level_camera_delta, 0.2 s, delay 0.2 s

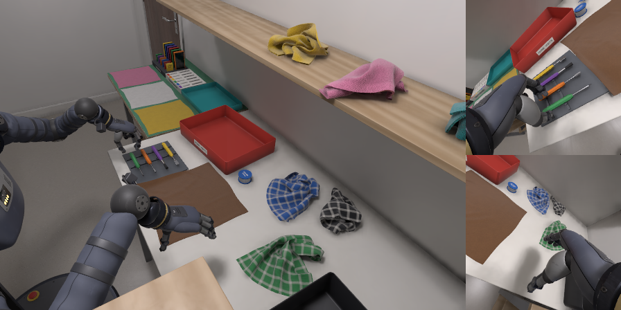R -110 636 467, 0 100 0, 87 0 49, 96, tips 15 -12 123, 21 106 124, 4 106 125, -13 107 122, -28 104 102. L -387 708 930, 0 100 0, -85 0 -52, 34, tips 15 -22 125, 23 -71 126, 6 -71 125, -10 -40 66, -21 -39 60. Base. Camera 1588, 1 62 78, 100 -1 0

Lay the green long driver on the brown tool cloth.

R501499489500500500500 L505502495500500500501t500500500i500500500m500500500r500500500l500500500
